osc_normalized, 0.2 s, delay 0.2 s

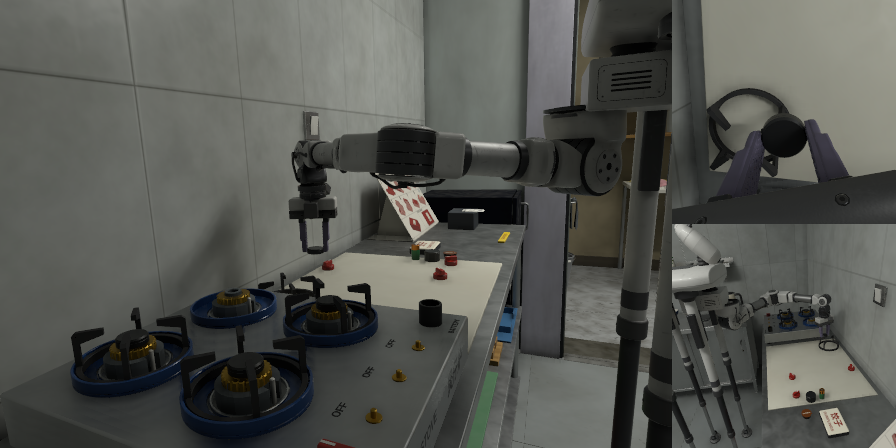R 800 34 137, 1 0 -100, -94 -35 -1, 40. Base. Camera 293 923 372, 44 -88 -18, -90 -44 -5

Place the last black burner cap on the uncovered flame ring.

[0.002, 0.299, 0.032, 0.011, 0.002, -0.203, 0.44, 0.000, 0.000, 0.000]
